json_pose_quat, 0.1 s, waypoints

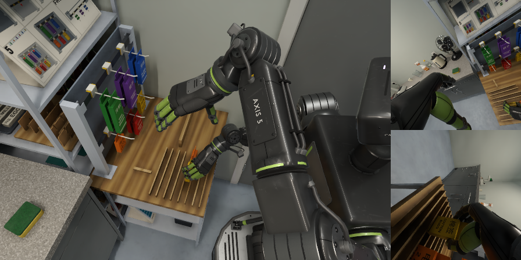R 409 -204 92, 69 -17 -71, 24 97 0, 46, tips 15 17 124, 21 78 125, 4 78 125, -12 72 122, -28 74 110. L 422 -66 582, 0 0 -100, -100 0 0, 96, tips 15 12 123, 21 -106 124, 4 -106 125, -13 -107 122, -28 -104 102. Base. Camera 418 304 1044, -2 -59 -80, -100 -2 4
{"right": {"position": [0.409, -0.204, 0.092], "rotation": [0.379, 0.109, 0.918, -0.046], "gripper": 0.046, "thumb": [0.015, 0.017, 0.124], "index": [0.021, 0.078, 0.125], "middle": [0.004, 0.078, 0.125], "ring": [-0.012, 0.072, 0.122], "little": [-0.028, 0.074, 0.110]}, "left": {"position": [0.422, -0.066, 0.582], "rotation": [0.000, 0.707, -0.707, -0.001], "gripper": 0.096, "thumb": [0.015, 0.012, 0.123], "index": [0.021, -0.106, 0.124], "middle": [0.004, -0.106, 0.125], "ring": [-0.013, -0.107, 0.122], "little": [-0.028, -0.104, 0.102]}, "base": [0.000, 0.000, 0.000]}

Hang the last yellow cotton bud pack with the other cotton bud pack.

{"right": {"position": [0.426, -0.226, 0.131], "rotation": [0.376, 0.108, 0.919, -0.047], "gripper": 0.032, "thumb": [0.016, 0.033, 0.121], "index": [0.020, 0.066, 0.123], "middle": [0.004, 0.073, 0.124], "ring": [-0.012, 0.071, 0.122]}, "left": {"position": [0.422, -0.067, 0.582]}}
